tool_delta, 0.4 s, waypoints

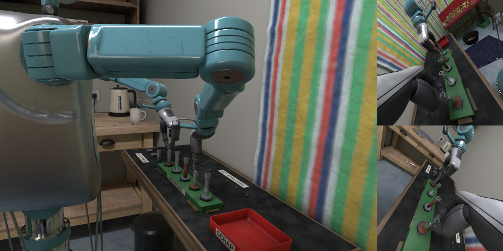R 35 303 846, 1 100 0, -8 0 100, 3, tips 16 33 124, 16 58 126, 6 44 66. L -61 304 1051, 0 100 0, -70 0 72, 4, tips 15 -32 124, 16 -58 125, 6 -44 66. Base. Camera 422, 1 21 98, 100 -4 0

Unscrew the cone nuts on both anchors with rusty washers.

R500501500500499449497t501511497i502489496m500501497 L500500500500500449496t502488497i501510497m500499497 B500499500
